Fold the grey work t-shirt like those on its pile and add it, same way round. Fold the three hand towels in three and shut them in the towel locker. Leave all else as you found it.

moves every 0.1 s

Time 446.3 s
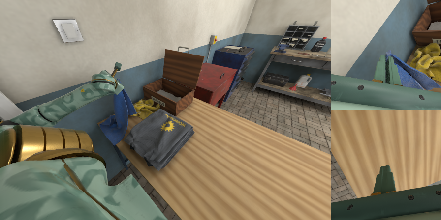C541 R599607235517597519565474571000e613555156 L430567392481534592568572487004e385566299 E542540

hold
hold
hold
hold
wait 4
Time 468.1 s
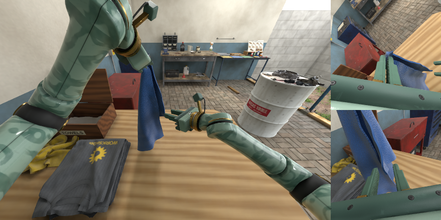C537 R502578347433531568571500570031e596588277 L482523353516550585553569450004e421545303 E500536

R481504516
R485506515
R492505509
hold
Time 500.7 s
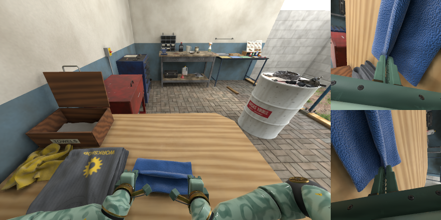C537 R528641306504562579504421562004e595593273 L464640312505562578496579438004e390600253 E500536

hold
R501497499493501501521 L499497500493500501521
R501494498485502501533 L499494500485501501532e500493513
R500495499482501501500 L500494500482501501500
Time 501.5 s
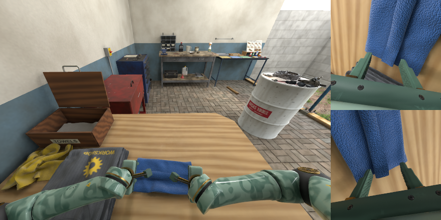C537 R528639306504586551506449586061e598586278 L464638313504586551493551414060e393597262 E500536

R500500501483500501505 L501500500483500501505
R499500501484500501500 L501500500484500501500
R500500500485500501505 L501500500484500501505
R500500500485500501500 L501501500484500501500
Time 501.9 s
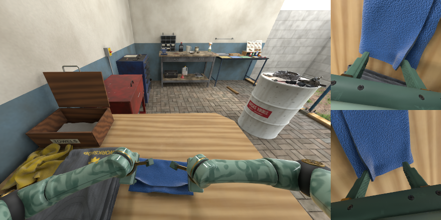C537 R528640306503596529507471595071e598581281 L464638313502596529492529405070e396595269 E500536

R500500501485500502505 L500501501485500501505
R499501500485500502500 L501500501485500501500
R499501500485500501505 L501501500485500501505
R500502501485499501500 L501502500485500501500
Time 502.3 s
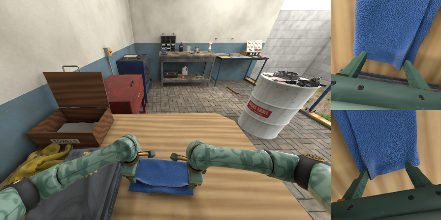C537 R528640306501600507508493599081e597578283 L465639313501600507492507401080e400591275 E500536

R500502501486500501500 L500501500486500501500
R499500500491500501500 L501500500491500500500
hold
hold
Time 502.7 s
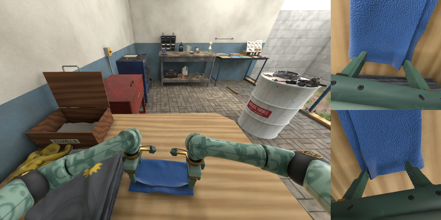C537 R528640307499600493508507599081e595577285 L465639313500600493492493401080e403589279 E500536

hold
hold
hold
hold
R500492499502500499505 L501488498506500500495
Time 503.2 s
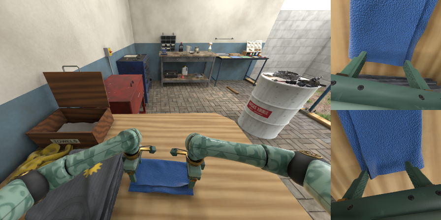C537 R528640306499600493508507599081e595577285 L465639313500600494492494401078e403589279 E500536

R501484499504500499510 L503476496512500500490
R501480499505500500500 L503470495514500499500
R500481499504500500500 L503472496513500499500
R500488500 L502483498508500500500
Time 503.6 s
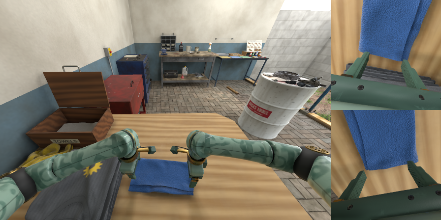C537 R528632307500600500508500600091e597573286 L466627312501599513492513401070e398586279 E500536

R500495501501500500500
R500500500 L500499500
hold
hold
hold
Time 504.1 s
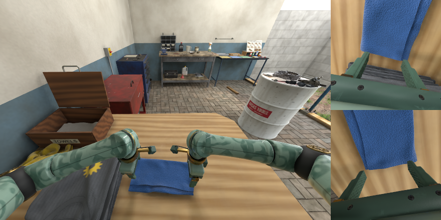C537 R528632307500600500508500600091e597573286 L466627312501599514492514401070e398585279 E500536

R500499500
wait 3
B497500501
B489501503
B477503506
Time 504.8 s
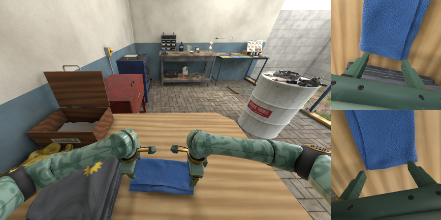C537 R528632306500600500508500600091e597572285 L466627311501599513492513401070e398585278 E500536

B464505509
B453506511
B445506513
B440507515
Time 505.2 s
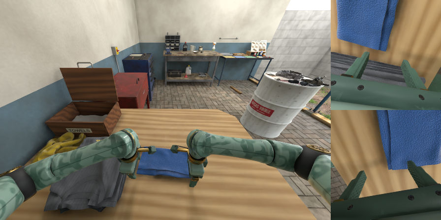C537 R528632307500600500508500600091e597573286 L466627311501599514492514401070e398585279 E500536

B437507516
R499500500 B435507516
B438507516
B444507514
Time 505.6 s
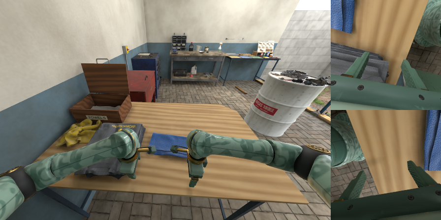C537 R528632307500600500508500600091e597573287 L466626312501599514492514401070e398585280 E500536

B451506512
B460505510
B472503507
B484502504
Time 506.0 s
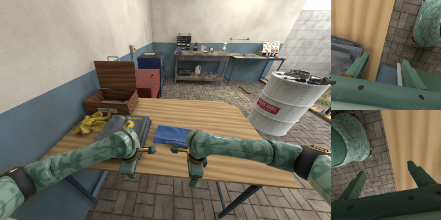C537 R528632307500600501508499600091e597573287 L466626312501599514492514401070e398585280 E500536

hold
hold
hold
hold
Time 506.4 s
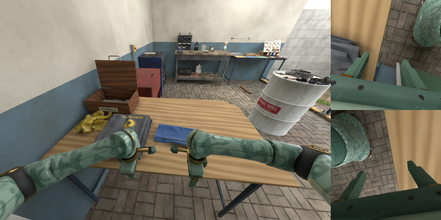C537 R528632307500600500508500600091e597573286 L466627311501599514492514401070e398585279 E500536

hold
hold
hold
R500499510501507502500 L505501498506501499500
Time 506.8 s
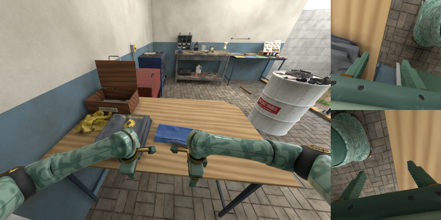C537 R528632307500600500508500600091e597573286 L466627311501599514492514401070e398585279 E500536

R499499520502513504500 L510503497511502499497
R498499525502516504500 L513504496513502499500
R498499525502516504503 L513504497513502498500
R498498525502517505500 L512504497514502498500
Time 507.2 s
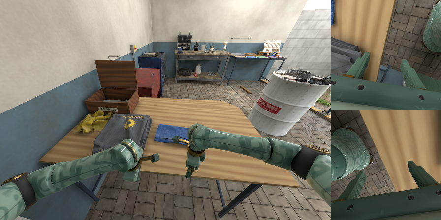C537 R527632316495600503529498596094e596573287 L471628310504595531490531405067e400590276 E500536

R498498524502516505500 L512504496514502499500
R498499524502516504500 L512504497513502499500
R498499524502516504500 L512505498513502498500
R498499524502516505500 L511505498513503498500
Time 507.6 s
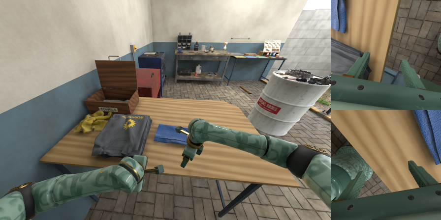C537 R526632327490599508551498586094e595573287 L476630309507587549488549414067e401596272 E500536

R498499523502516505500 L511505497513503498497
R497499524503516504500 L512505498514502498500
R497499524503516504503 L511505499514502498500
R498499525503516503500 L510505500513502498500
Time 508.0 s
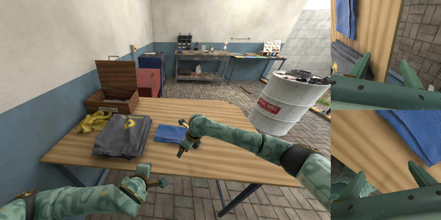C537 R526632337486598514570499571097e592574288 L481632309511576565487566426064e403599268 E500536

R497499525504516503500 L510505500513501498500
R497499526505516502500 L511506500513501497500
R497500526505516502500 L511507500513502497500
R496500528505517502500 L511508500514502497497
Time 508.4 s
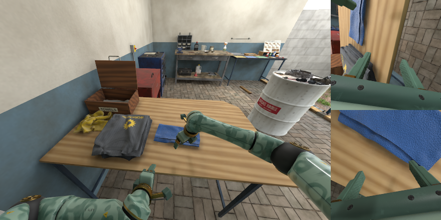C537 R525632348488597523585498552097e587574291 L486635309515562577489579440064e404602266 E500536

R495501528505516502500 L511508499514501497500
R496501527505516501500 L510507499513501497500
R496501526505516501503 L510507499513502497500
R496502525505516502500 L509508499513502497500
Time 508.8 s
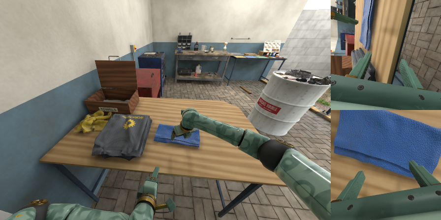C537 R523633360493594532595497530098e579575294 L490639309519544588491590457061e407605264 E500536

R496503524505516502500 L509508499513501497500e510505500
R497503521505516502500 L509507500513501498497
R497503519505516502500 L509506500513502498500
R498504516505517501500 L509506499513502497500
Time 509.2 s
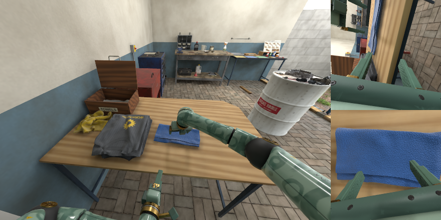C537 R522634370499592539600499506100e571575295 L494642309522525594494597475058e412607263 E500536

R499505513505516501500 L507505499513501497500
R500508509504512501500 L507504501511501498500
R501512507503509500500 L507504504510501498500
R500517506503507500500 L506503507509500498497
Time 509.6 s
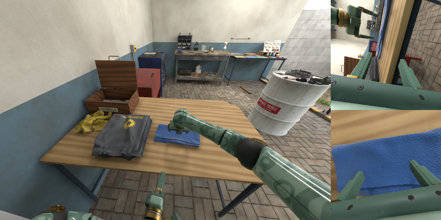C537 R521638374506590544599500487100e564576296 L497644309524508597498600492058e417610262 E500536

R500519505503506500500 L505503508508500498500
R500512502502504500500 L503501505505500499500
hold
R501500499
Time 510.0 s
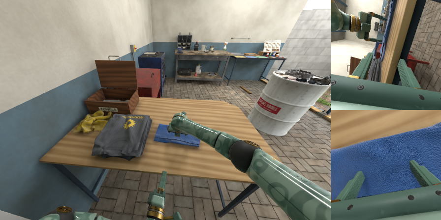C537 R522643376509588546598500481100e560578295 L499645311525500597500600500055e421611261 E500536

hold
L500500500
hold
hold
R500503500
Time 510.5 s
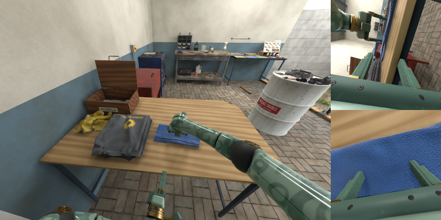C537 R522643376509588546598500481100e561578295 L499645311524500597500600500055e421611261 E500536

R500508500
R500508500
R500505499
R499502499
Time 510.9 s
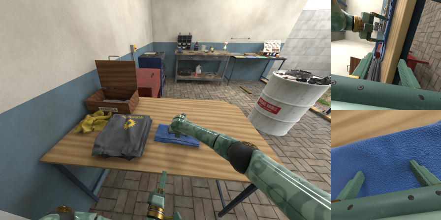C537 R522646376509588546598500481100e559579295 L499645311524500597500600500055e421611261 E500536

hold
hold
R500501500
R500501500499499500500
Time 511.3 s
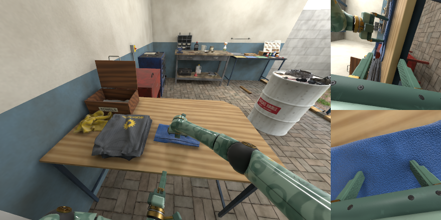C537 R522647376509588546598500481100e559579295 L499645312524500597500600500055e421611262 E500536

R499501498499497500500
R499500496498494500500
R498501495497490501500
R498501494496488501500
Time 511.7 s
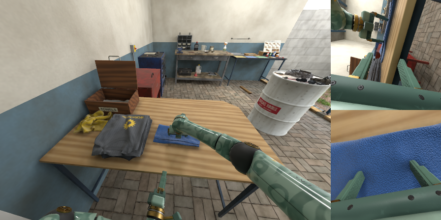C537 R521647374504590544600500491100e561579294 L499645312524500597500600500055e421611261 E500536

R498500493496487500500
R498500493496487500500
R498501493496486500500
R498501492495486500500
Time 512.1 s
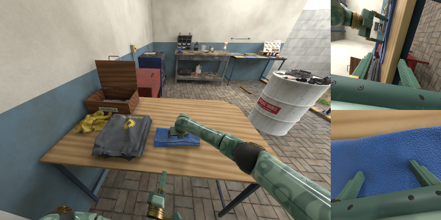C537 R520647371496592538599499512100e564580294 L499645312524500597500600500055e421611261 E500536

R498500492495486500500
R498500493496486499500
R498501493496486499500
R498501493496487499500
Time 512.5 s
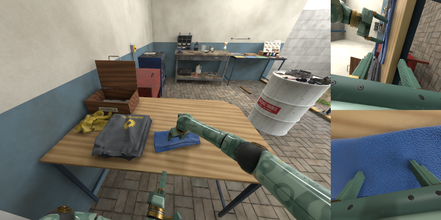C537 R519647368490595530595500531100e565579294 L499645312524500597500600500055e421611261 E500536

R497500493496486498500
R497500493496486498500
R497501493496486498500
R498501493496486498500e496495503
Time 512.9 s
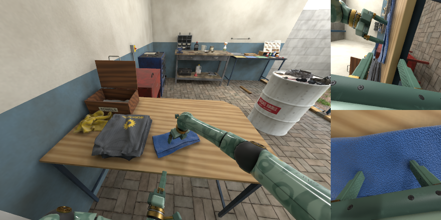C537 R518647365488597522586500551100e564579295 L499645312524500597500600500055e421611261 E500536

R498500493496487497500
R497500492496487497500
R497501492496486497500
R498501493497486497500
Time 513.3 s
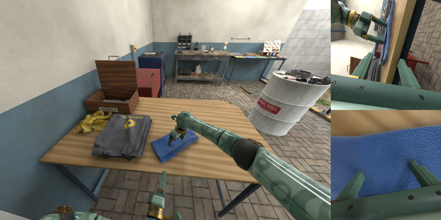C537 R517647362488598514574500567100e562577296 L499645312524500597500600500055e421611261 E500536

R498501493497486497500
R497501492497486497500
R497501492497486496500
R498501493497487496500
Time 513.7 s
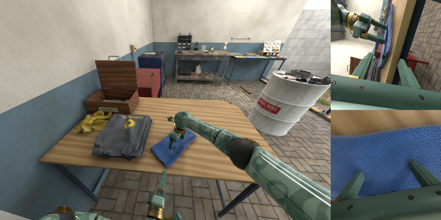C537 R516647359491599507559500581100e559576296 L499645312524500597500600500055e421611261 E500536

R498501493498487496500
R498501492498486496500
R498501492498486496500
R498501492498486496500
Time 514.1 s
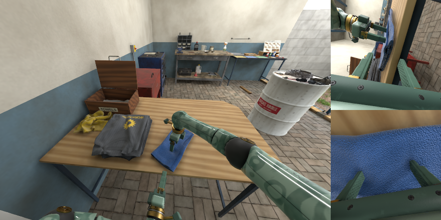C537 R515647357495600502542500591100e556576296 L499645312524500597500600500055e421611261 E500536

R497502492498486495500
R497502493498487495500
R498501495499492497500
hold
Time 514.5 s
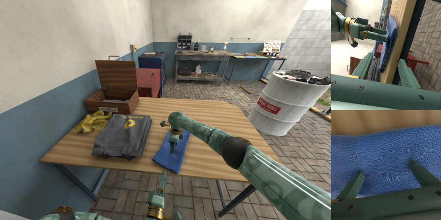C537 R514647354500600500528500596099e553575296 L499645312524500597500600500055e421611261 E500536

L500500500
hold
R500501499500500500500
R499501495500497500500 L500499501
R497501490500495500500 L500499502
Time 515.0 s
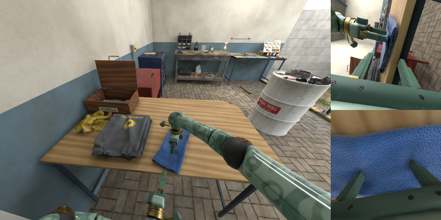C537 R514647354500600500526500597099e554576296 L499645312524500597500600500055e421611262 E500536

R495501488500494500500 L500500502
R495501487500493500500 L500500502
R495501487500495500500
R495501486500497500500 L501499501
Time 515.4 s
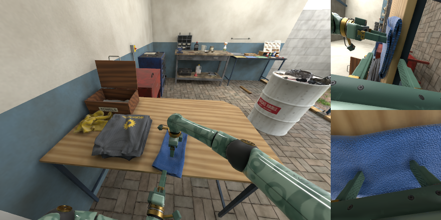C537 R512647349500600500517500599099e558578295 L499645313524500597500600500055e421611262 E500536

R495502486500498500500 L501500501
R496502486 L500500502
R497501488499499500500
R497501489 L500499501
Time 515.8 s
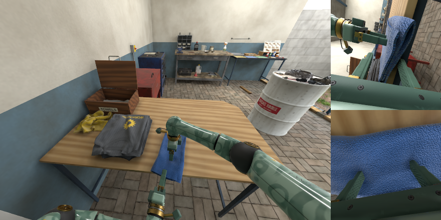C537 R510648344500600500514500599099e561579294 L499645313524500597500600500055e421611262 E500536

R497501490e505500500
R497501491e505499500
hold
hold
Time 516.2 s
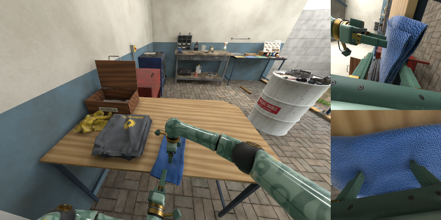C537 R509647341500600500514500599100e562579294 L499645314524500597500600500055e421611262 E500536

hold
L500500499500500500495
hold
L500501498
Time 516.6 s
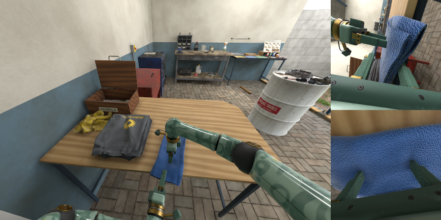C537 R509647341500600500514500599100e562579295 L499645313524500597500600500050e421611262 E500536

L500502498500500500495
L500503499
L500503500500500500495
L500503500
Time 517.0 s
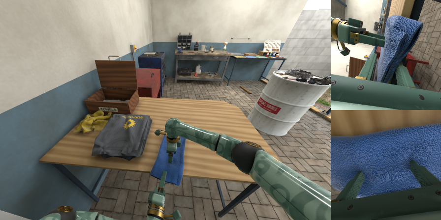C537 R509647341500600500514500599100e562579294 L499646313524500597500600500040e422611262 E500536

L500502500500500500495
hold
L500500499500500500495
hold
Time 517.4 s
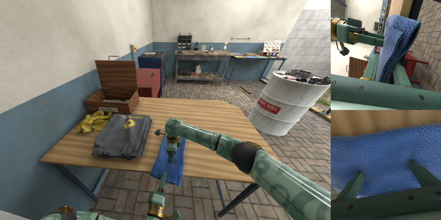C537 R509647341500600500514500599100e562579294 L499647313524500597500600500030e422611262 E500536

L500500500500500500495
hold
L500499500500500500495
hold
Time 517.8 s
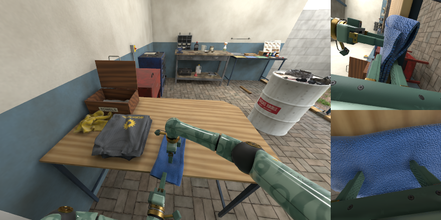C537 R509647341500600500514500599100e562579294 L499647313524500597500600500020e422611262 E500536

L500500500500500500495
L500500500
R500501499500500500491 L500499500501500500495
R503488498
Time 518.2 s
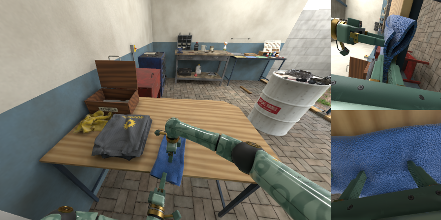C537 R509647340500600500513500599091e562579295 L499647313524500597500600500011e422611262 E500536

R506467499500501500492 L500500499500500500497
R510459499502500500500
R512467498504499500493 L500500499500500500497
R514477496504498500500
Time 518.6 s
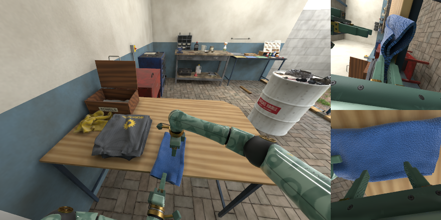C537 R513633340500600504512496599076e570574296 L499647313525500597500600500008e422611261 E500536

R517480496505498499492
R519481494505498499500
R521483492505498500493
R523485490505498500500
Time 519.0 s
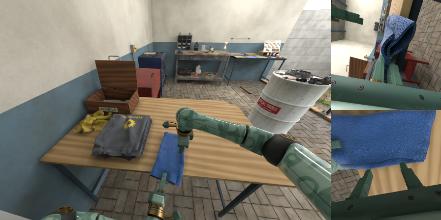C537 R521625337500599512509488599061e582570295 L499647313525500597500600500008e422611261 E500536

R525486489505498499492
R528487487504498499500
R530489485504498499493
R532490484505498500500
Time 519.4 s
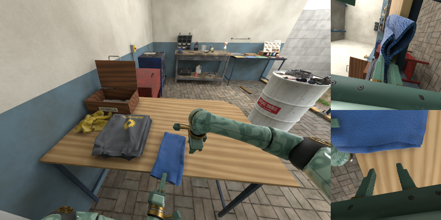C537 R533620331501598519505481598046e595568290 L499647313525500597500600500008e422611261 E500536

R534492482505498500492
R536493480505498499500
R539495479505498499493
R541496478505498500500
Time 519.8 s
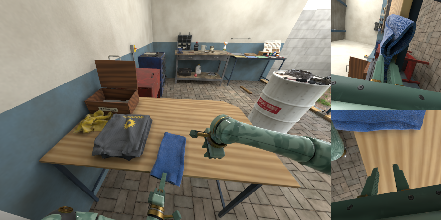C537 R549617323500596527502473596031e611565278 L499647313525500597500600500008e422611261 E500536

R543498476505498500500
R533499482503498499500
R515499492501499499500
hold
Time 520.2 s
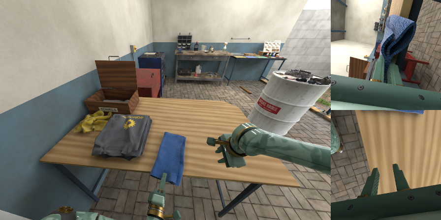C537 R560617317500595531500469595031e623563265 L499647313525500597500600500008e422611262 E500536

hold
hold
L501488502499500500500e497495507
L501476505e493492511
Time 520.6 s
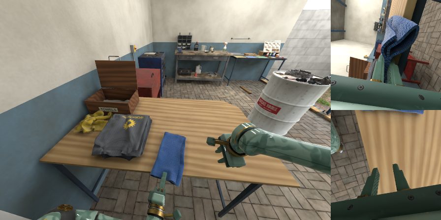C537 R560617317500595531500469595031e623563265 L499644314525501597500600499008e421611263 E500536

L502470508499500500500e491491512
R500500499 L502469509499500500500e492491511
L503466512498499501500e494490513
L503464516497499501500
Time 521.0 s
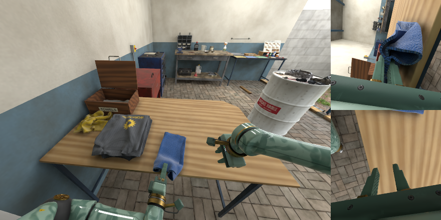C537 R560617317500595531500469595031e623563265 L500630318524504597499600496008e418606268 E500536

L503462521497498501500
L503461524497498500500
L503459525497498500500e501485519
L503458524496498501500e502484520
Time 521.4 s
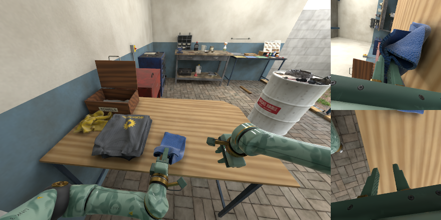C537 R560617317500595531500469595031e623563265 L501613328521509597498600491008e417601275 E500536

L501459523494497501500e504486517
L499461522491495501500e508489514
L497461522489495501500
L494460523488494501500
